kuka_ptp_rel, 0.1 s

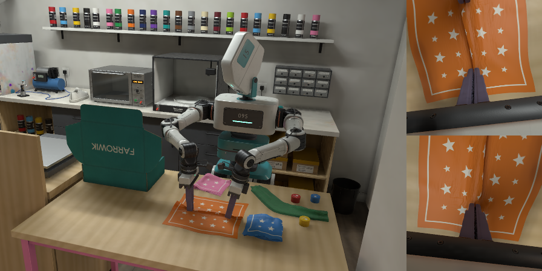R joints 83 18 -83 57 -95 89 -52, 596 -131 16, 0 6 -100, 100 1 0, 2. L joints 88 8 -95 50 -79 78 -50, 597 35 16, 0 -19 -98, -100 0 0, 2. Torso joints 322. Base. Camera 1768 224 747, -92 -24 -32, -27 96 4

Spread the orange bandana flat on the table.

R: PTP_REL {A1 0.85, A2 0.08, A3 0.17, A4 0.24, A5 0.10, A6 0.61, A7 0.13}
R: GRIP(2.8)
L: PTP_REL {A1 0.78, A2 -0.30, A3 0.38, A4 -0.68, A5 0.40, A6 1.01, A7 -0.28}
L: GRIP(0.0)
